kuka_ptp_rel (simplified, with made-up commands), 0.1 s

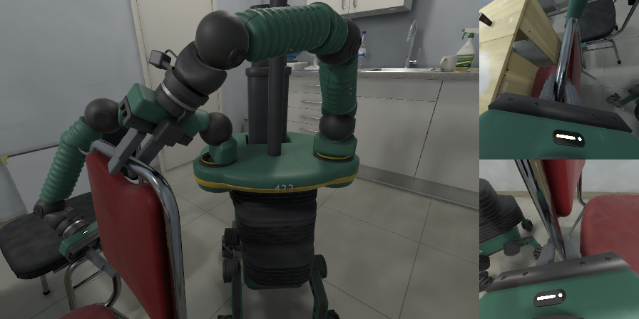R joints 71 69 -1 78 37 82 16, 316 -472 516, 36 76 -55, 92 -38 9, 22. L joints -26 36 28 65 21 54 73, 424 -327 865, -7 -69 -72, -61 60 -52, 22. Torso joints 325. Base. Camera 796 -133 1029, -92 1 -39, 3 100 -3

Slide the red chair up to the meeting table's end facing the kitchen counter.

R: PTP_REL {A1 -0.02, A2 -0.11, A3 0.00, A4 0.15, A5 0.01, A6 -0.08, A7 -0.03}
R: GRIP(0.0)
L: PTP_REL {A1 0.12, A2 -0.08, A3 0.05, A4 0.13, A5 0.08, A6 -0.03, A7 -0.09}
L: GRIP(0.3)
